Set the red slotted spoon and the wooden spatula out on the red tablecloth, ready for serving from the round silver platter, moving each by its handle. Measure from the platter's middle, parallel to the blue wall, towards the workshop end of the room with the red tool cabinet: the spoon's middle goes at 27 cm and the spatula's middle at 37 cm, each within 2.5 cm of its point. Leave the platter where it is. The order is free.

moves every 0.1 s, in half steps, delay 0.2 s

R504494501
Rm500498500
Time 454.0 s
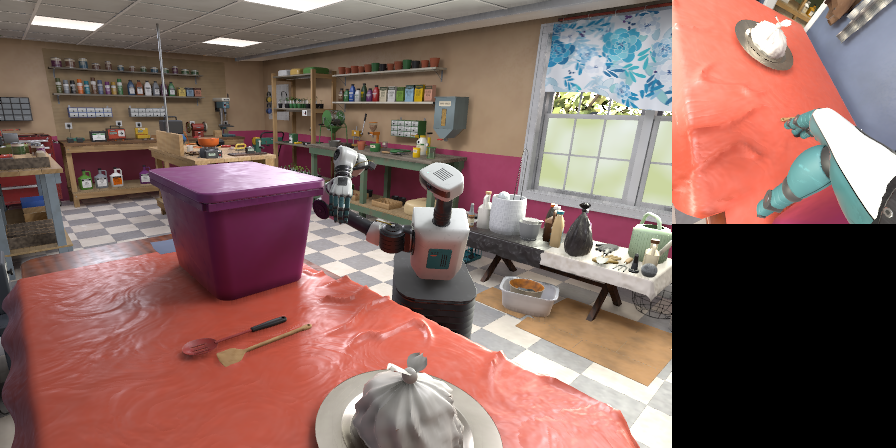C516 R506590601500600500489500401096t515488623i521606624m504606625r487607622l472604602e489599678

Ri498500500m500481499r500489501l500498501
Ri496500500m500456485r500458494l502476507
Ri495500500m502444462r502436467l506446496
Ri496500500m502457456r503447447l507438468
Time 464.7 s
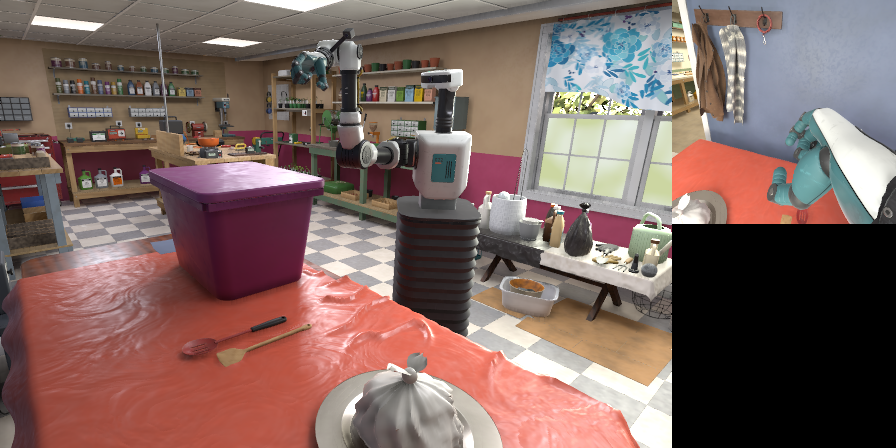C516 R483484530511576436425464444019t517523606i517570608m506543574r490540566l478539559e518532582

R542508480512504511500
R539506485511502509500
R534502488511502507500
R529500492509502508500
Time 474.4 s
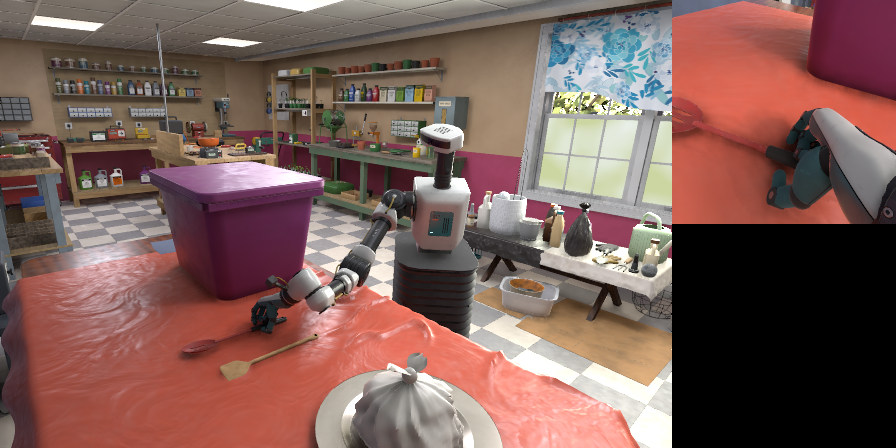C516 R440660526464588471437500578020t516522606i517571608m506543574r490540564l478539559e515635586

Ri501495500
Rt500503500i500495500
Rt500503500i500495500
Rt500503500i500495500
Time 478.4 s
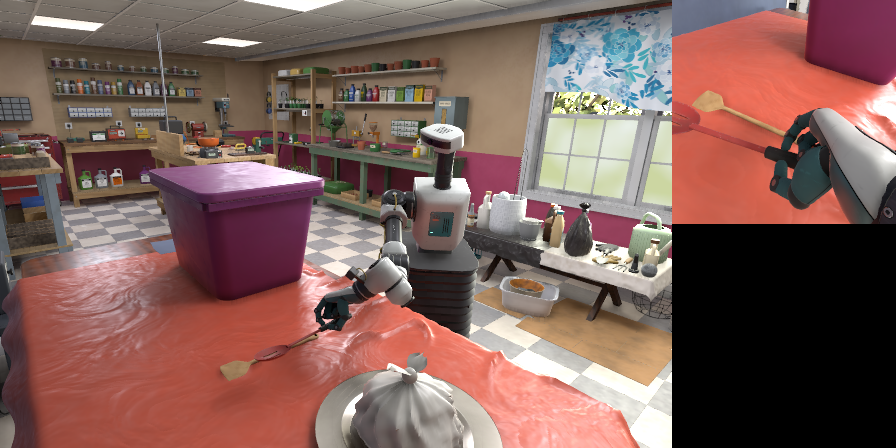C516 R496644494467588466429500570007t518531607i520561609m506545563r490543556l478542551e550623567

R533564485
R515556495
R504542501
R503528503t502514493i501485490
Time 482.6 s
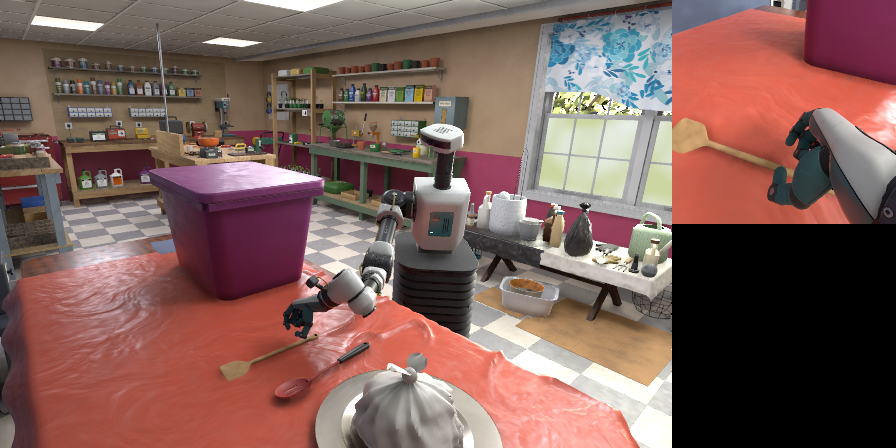C516 R466653502461587469437500578019t517523606i517570608m506543574r490541566l478539559e534623569

R497532499
R503526503
R503514503
hold
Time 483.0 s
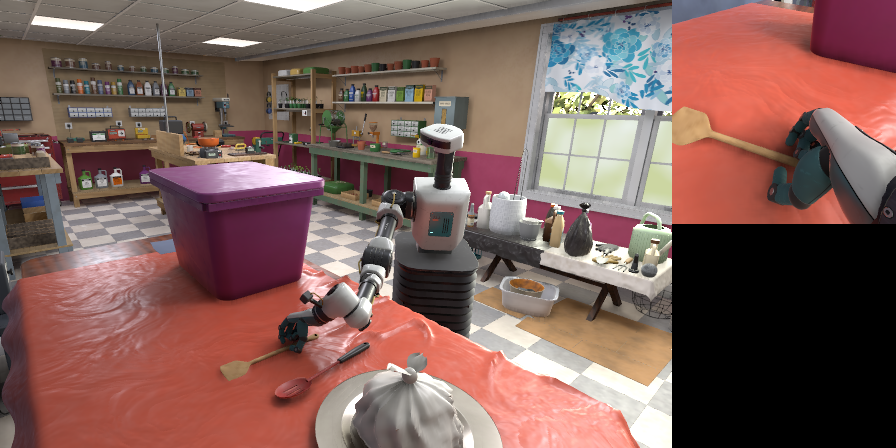C516 R464661500461586469437500578019t517523606i517570608m506543574r490540566l478539559e533619568

hold
hold
R504504505t501505500i501495500
hold
Ri501495500
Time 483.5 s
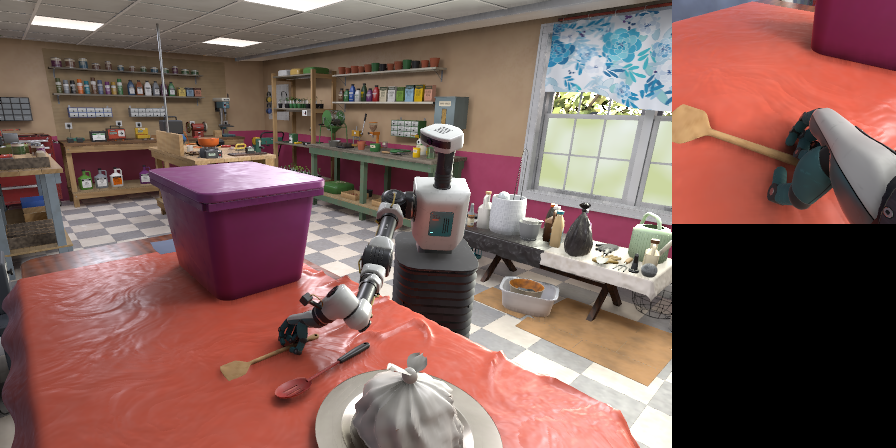C516 R464661500461587469437500578018t517523606i517570608m506543574r490541565l478539559e533619568

Rt500502500i500495500
Rt500501500i500495500
Rt499497500i500495500
Ri501495500
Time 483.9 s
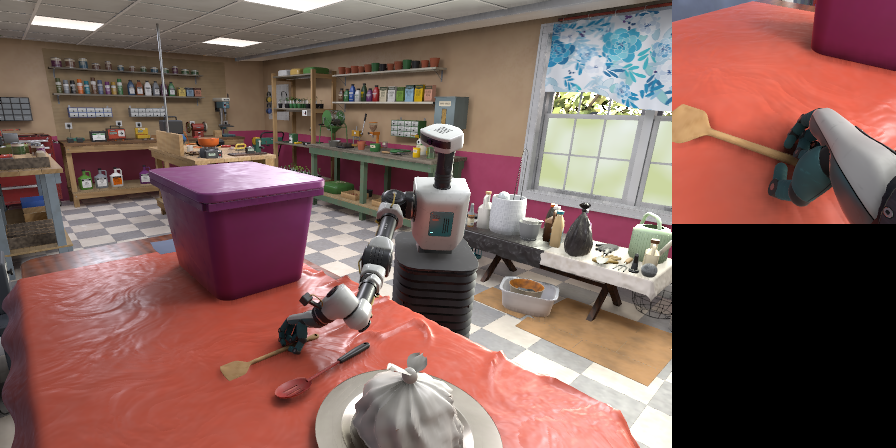C516 R464661500461587469437500578010t518529606i518564608m506543574r490541565l478539559e533619568

Ri501495500
Rt500498500i501495500
Ri500495500
Rt500502500i500498499
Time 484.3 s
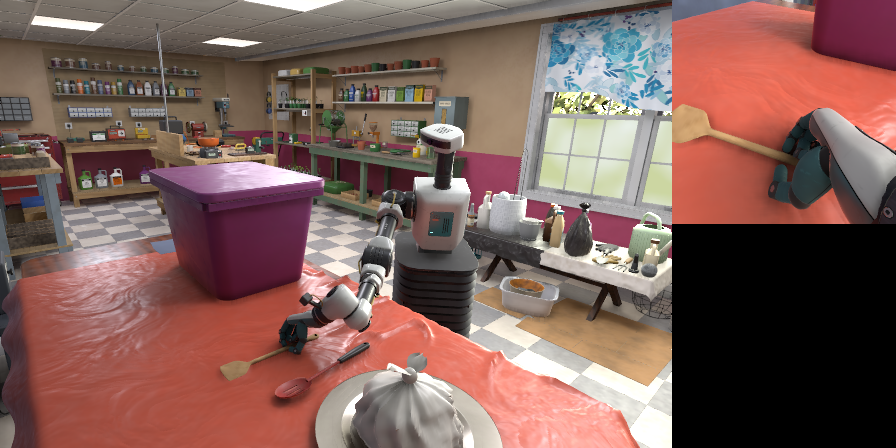C516 R464661500461587469437500578010t517526606i519558608m506543574r490541565l478539559e533619568

Rt501508498i501494496m500500498r499500500l501500499
R503502503t501515495i502489492m500500497r500500497l501500497
Rt502517492i503485489m500500497
Ri501488491m500500497r500500497
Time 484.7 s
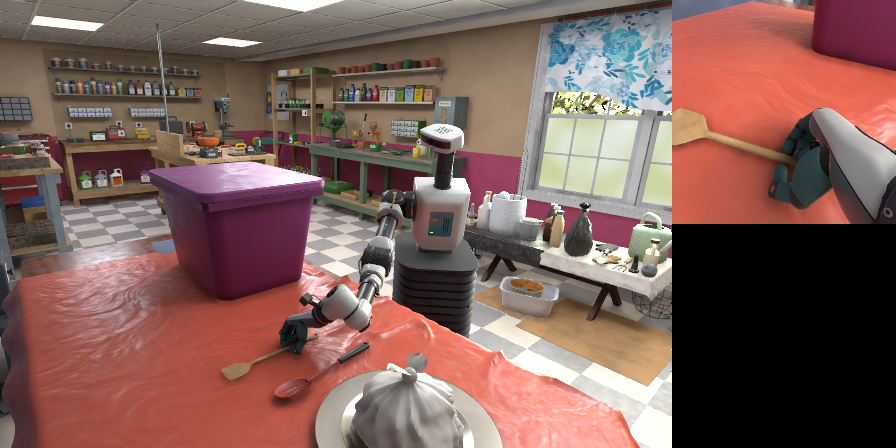C516 R464661500461587469437500578004t517530606i519554607m506543573r490540564l479539559e533619568

Rt502518491i499485492m500500497r500500497l500500498
R504496505i501483491m500500497l500500498
R504488505i502482490m500500497r500500497l500501498
R504474505t503516489i503482488m500500497r500501497l501501498
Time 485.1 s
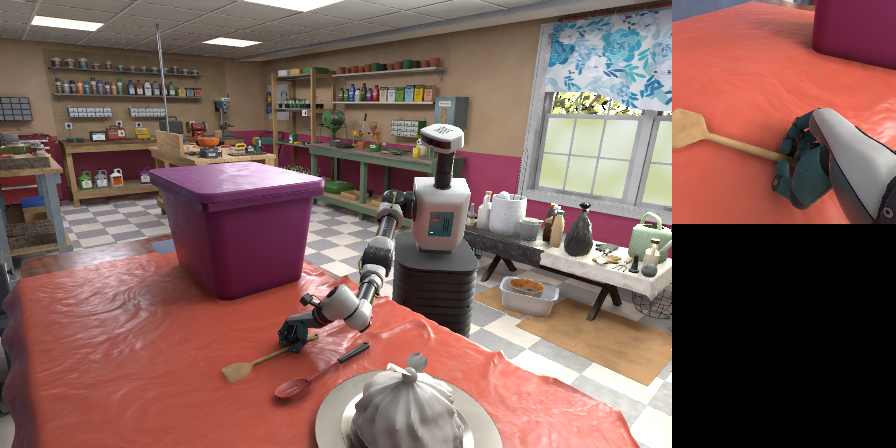C516 R464661500461586468437500578001t516533607i520555607m506543569r490540560l479540556e533619568

R501456504t502515489i503484488m500500497l500501498
R501440504t502510492i502488491m500500497r500501498l500501498
R501426504t501506494i501491494m500500497r499501498l500500498
R504434505m500501498l500501498
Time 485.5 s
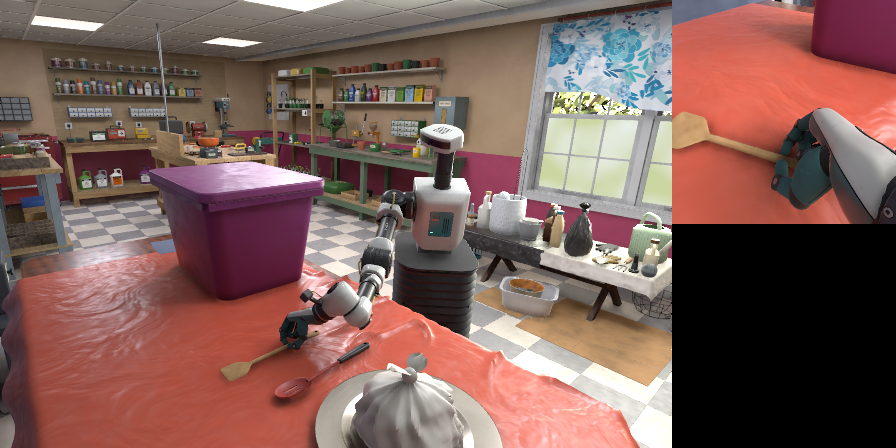C516 R464656500461587469437500578001t518533608i519554609m506544566r491541557l479541553e533619568

R503460503m500501498r499501499
Rr500502500
hold
hold
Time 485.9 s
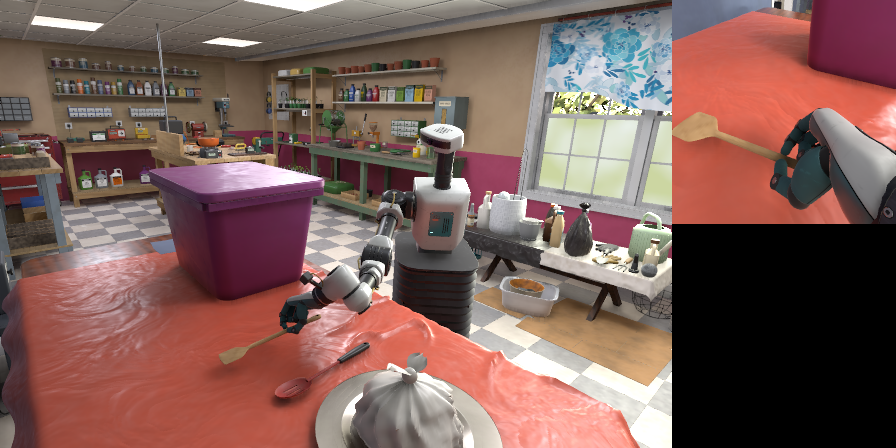C516 R464646500461587469437500578002t519533607i519554609m506544563r490542556l478542551e533617567

hold
hold
R504496505
R504494505
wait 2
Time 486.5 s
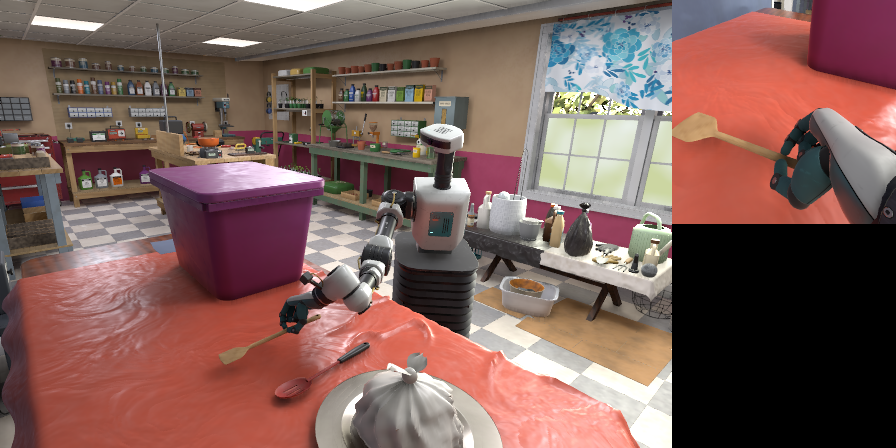C516 R464647500461587469437500578002t519533607i519554609m506545562r490544556l478542551e533618568

hold
R516482505
R535468509
R559464512t498506495i502490493
R575474515
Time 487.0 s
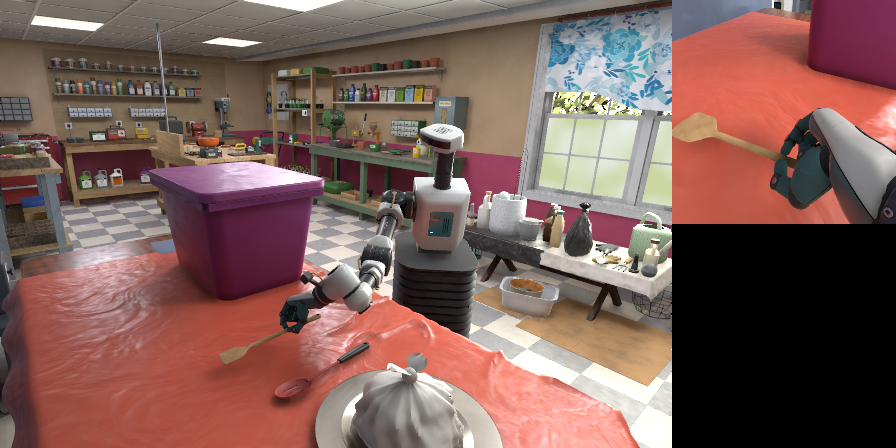C516 R465646500461587469437500578002t519533607i519554609m506545562r490544556l478542551e533618568

R581502515t499508494i502489492
R574532513t499509493i501488492
R552562510t500511492i501486490
R527570506t500507494i502489493m500501500r500500499
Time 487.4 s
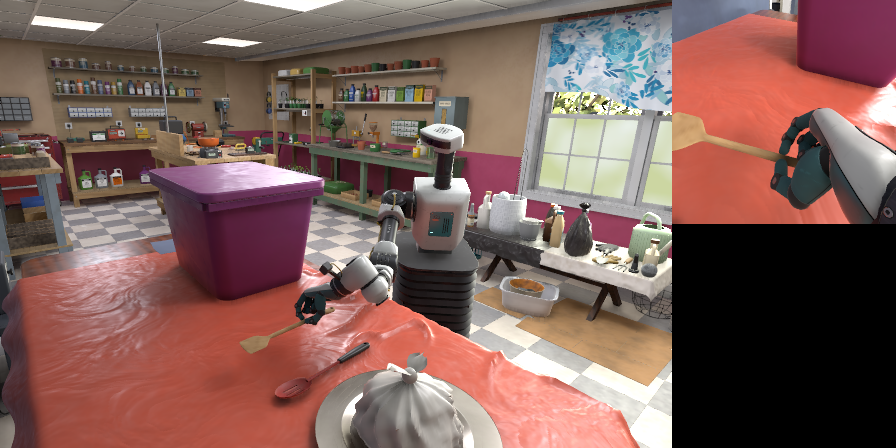C516 R480643503461586468437500578002t518533607i520554608m506545562r490544556l478542551e542628570

R512566504t499505495i502490494
R505550502
R503538503
R501524502
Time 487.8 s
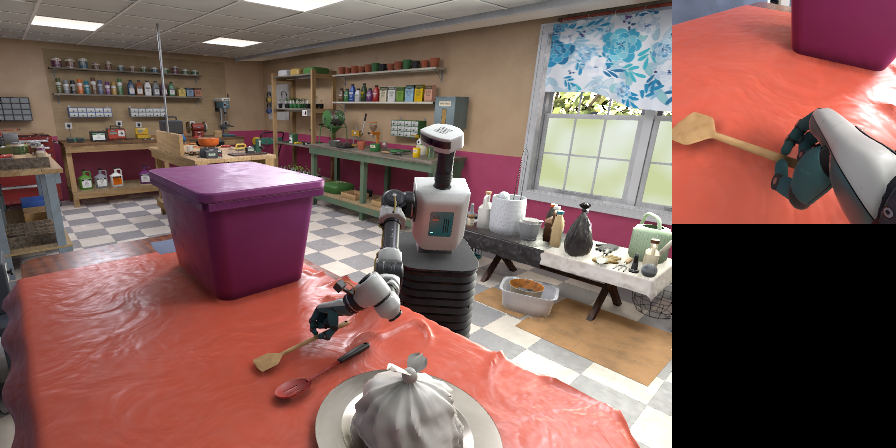C516 R485656504461586469437500578002t518533608i519555608m506545562r490543555l478542551e545634573

R501512502
R501502502
Rt499506495i502489493
Rt500508494i503487492
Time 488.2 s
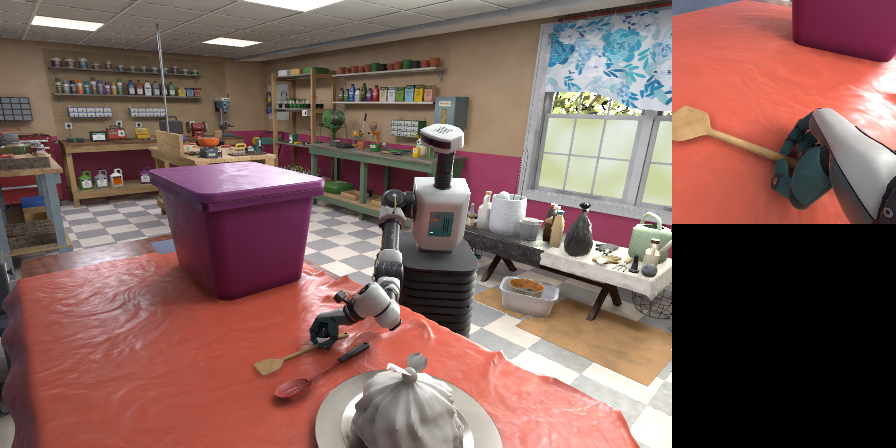C516 R485661504461586468437500578002t518533607i519555608m506545562r490543555l478542551e545635574

Rt499510493i502486491
Rt499505497i500493496
Rt501500500i501500500
Rt500498500i500502500
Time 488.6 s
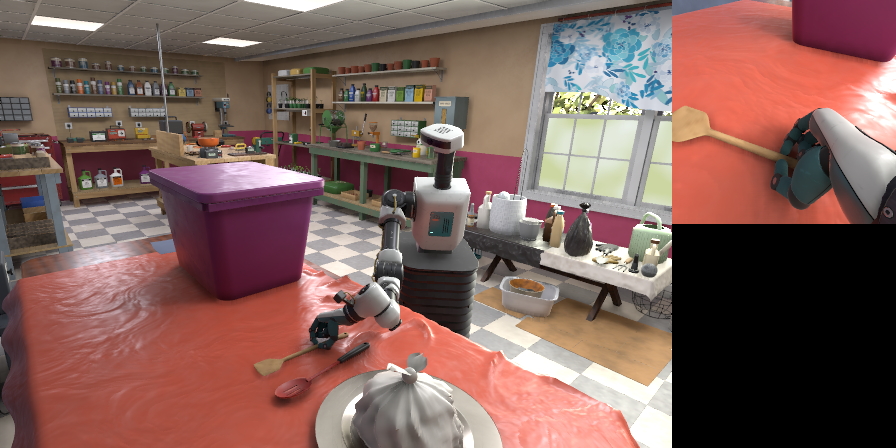C516 R485661504461586468437500578002t518533607i519555608m506545562r490543555l478542551e545635574

Rt500495501i500504500
Rt499489500i499514500m500499503r500499502l500499501
Rt499487499i498517499m500498507r500496504l501498505
Rt499492499i498513499m500498507r500499505l500499504
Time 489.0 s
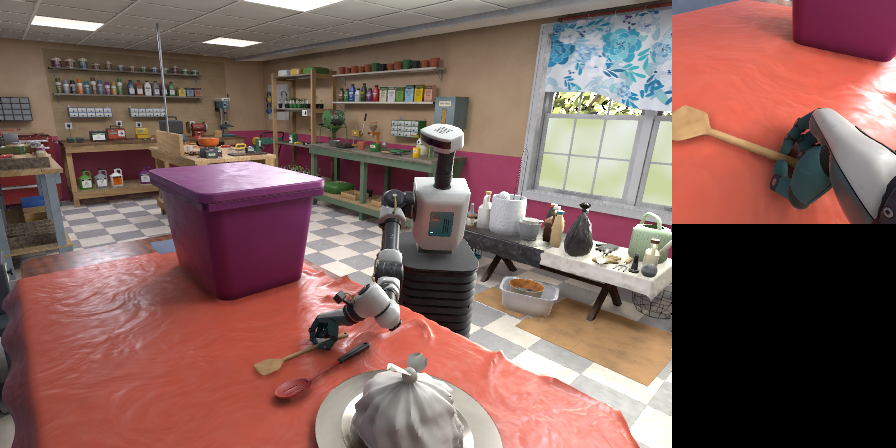C516 R485662504461587469437500578007t518530608i519557608m506545562r490543555l478542551e545635574

Rt499499499i498505499m500499507r500499503l501498504
Rm500500505r500500506l500499504
Rm500500504l501499504
R503484501l500500504
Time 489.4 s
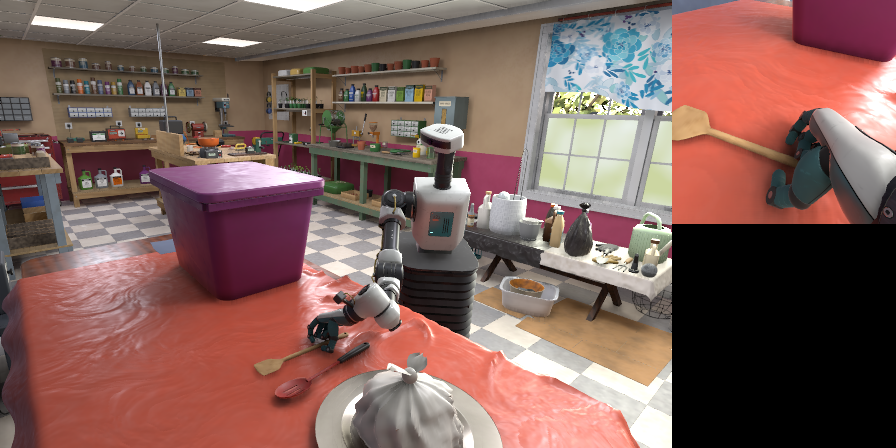C516 R485662504461586469437500578022t517521607i517572607m506543571r490541560l478540555e545635574

R503464501r500500502
R503438501r500500502
R501414504
R501400502
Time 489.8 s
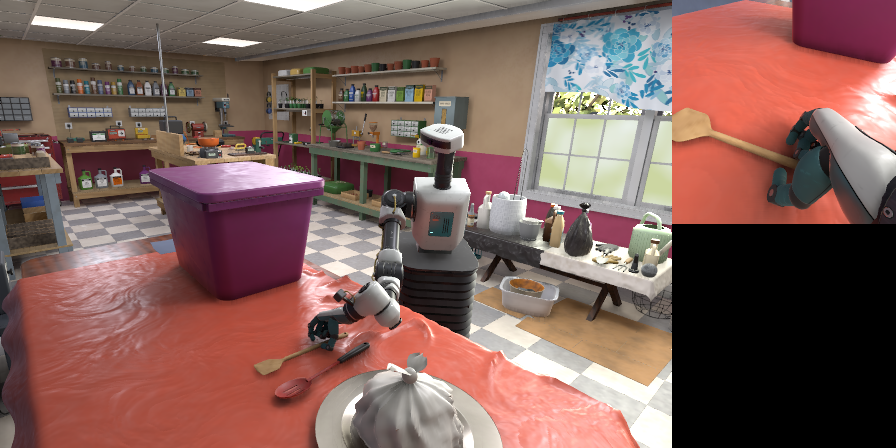C516 R485658504461587468437500578020t517522606i517572607m506543574r490540565l478539560e544634573

R501400502
R503422501
R503456503
hold
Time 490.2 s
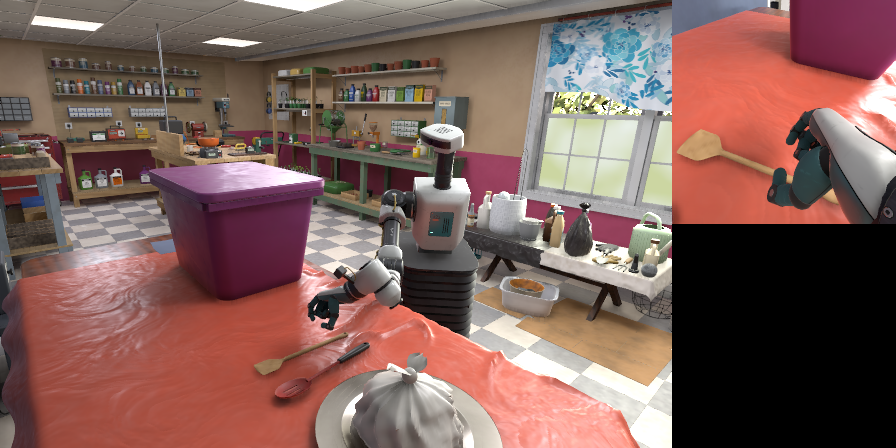C516 R485639504461586468437500578020t517522606i517572607m506543574r490540566l478539560e544627569

R501496502
hold
hold
hold
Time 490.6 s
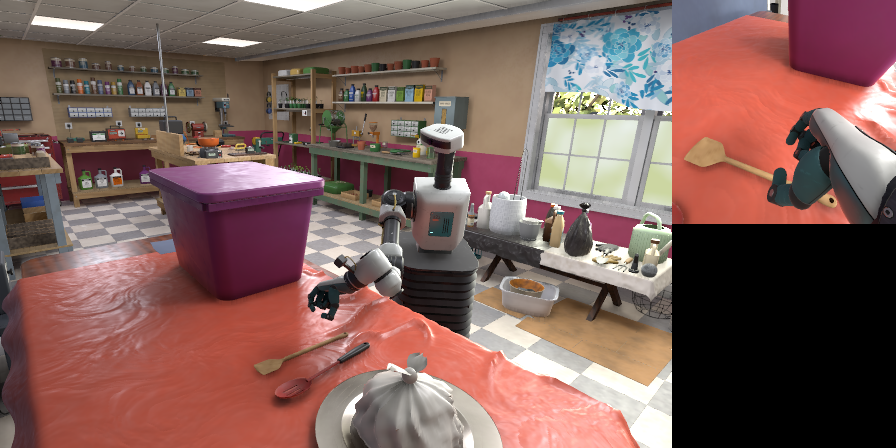C516 R485637504461587469437500578020t517522606i517572607m506543574r490540566l478539560e544626569

hold
hold
hold
hold
hold
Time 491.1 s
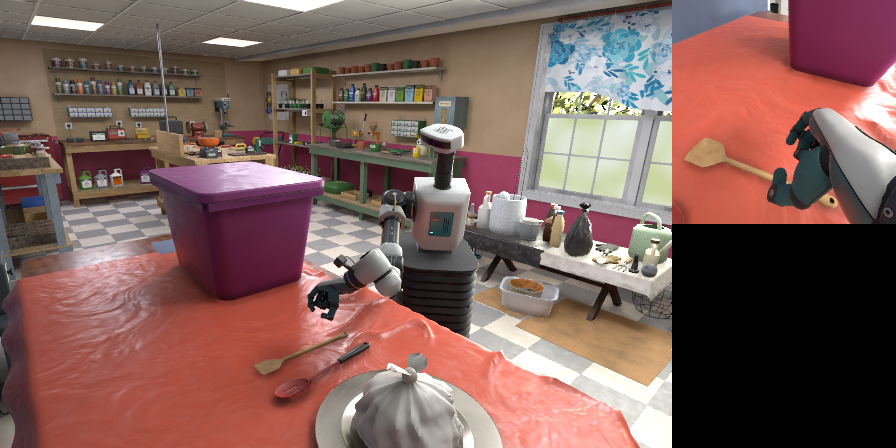C516 R485636504461586468437500578020t517522606i517572607m506543574r490540566l478539560e544626569

hold
hold
hold
hold
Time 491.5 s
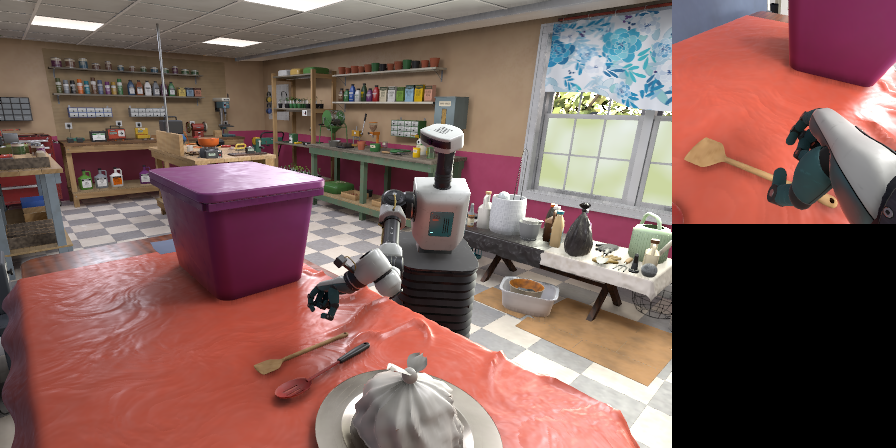C516 R485637504461586469437500578020t517522606i517572607m506543574r490540566l478539560e544626569

hold
hold
hold
hold
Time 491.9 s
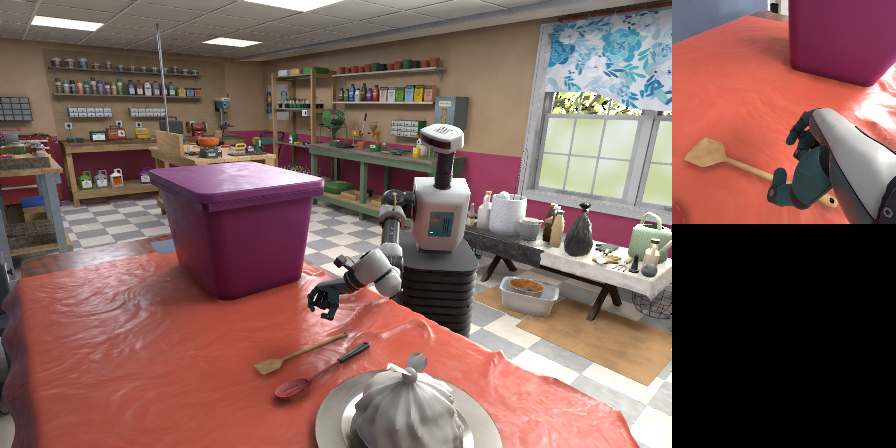C516 R485637504461586469437500578020t517522606i517572607m506543574r490540566l478539560e544626569

done
